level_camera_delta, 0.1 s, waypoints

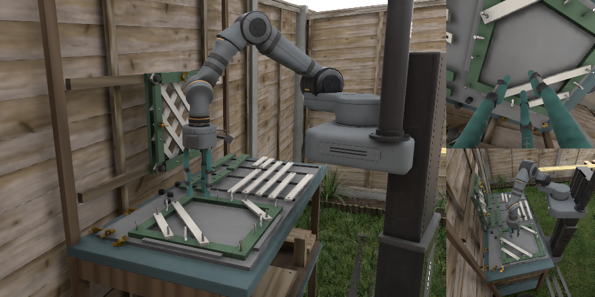R -74 376 1085, -1 100 0, 69 1 -72, 48. Base. Camera 476, 0 22 98, 100 1 0

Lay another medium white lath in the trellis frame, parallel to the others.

R534501567500516499500 B499500500
